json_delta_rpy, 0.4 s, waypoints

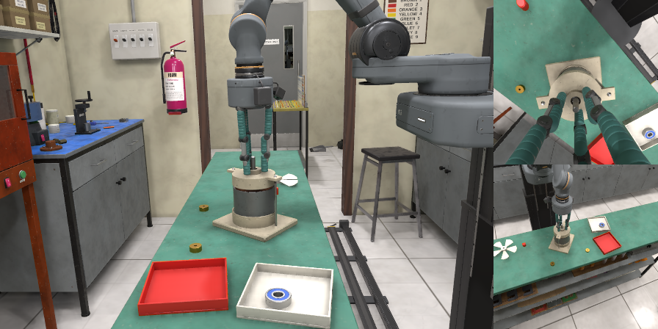R 494 6 1006, -1 0 -100, -100 5 1, 35. Base. Camera 458 898 1232, 5 -97 -24, -100 -5 -3

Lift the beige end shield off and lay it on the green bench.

{"arm": {"position": {"x": 2.6, "y": -5.5, "z": 74.6}, "rotation": {"roll": 0.1, "pitch": -0.3, "yaw": 0.0}, "grip": 0.20}, "base": {"forward": 0.0, "left": -0.2, "turn_left": 0.0}}
